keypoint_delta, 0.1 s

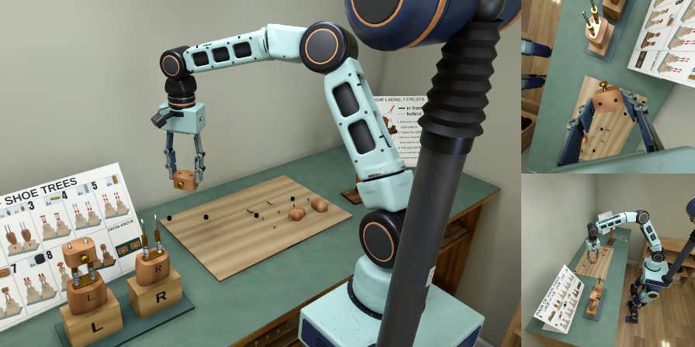R -176 513 963, 0 100 0, -96 0 27, 58. Base. Camera 811, 1 47 88, 100 -3 0

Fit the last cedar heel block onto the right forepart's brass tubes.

R491481466494500522508500476 B500500500
